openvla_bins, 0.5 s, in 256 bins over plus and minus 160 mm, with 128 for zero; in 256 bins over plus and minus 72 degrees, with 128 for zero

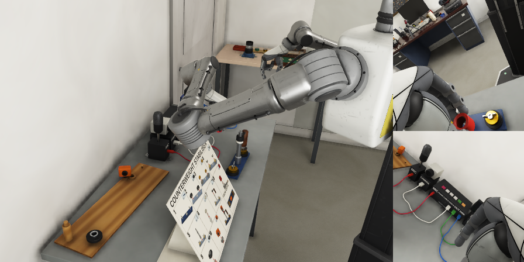R 330 -246 1661, -2 88 48, -99 -10 14, 16, tips 15 28 134, 16 73 135, 7 46 80, -11 43 71. L 88 -21 1439, -4 88 47, -100 -2 -4, 19, tips 15 -32 134, 26 -67 135, 7 -67 135, -11 -46 60. Base. Camera 1703, 3 -88 -48

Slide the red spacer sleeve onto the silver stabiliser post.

129 128 129 128 128 128 38 128 128 128 128 128 128 128 128 128 128 128 128 192 120 165 127 152 141 11 128 127 128 128 128 128 128 128 128 128 128 128 128 128 128
